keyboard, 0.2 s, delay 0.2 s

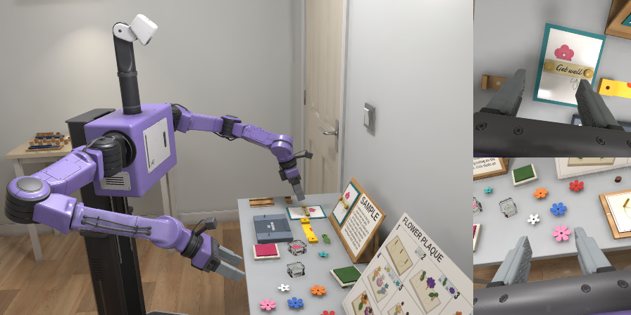R -29 628 951, 82 57 6, 7 0 -100, 60. L 213 676 1524, 31 95 2, 5 0 -100, 70. Base. Camera 750, -2 32 95, 100 5 0

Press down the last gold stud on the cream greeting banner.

L> a15 r20 s5 l10
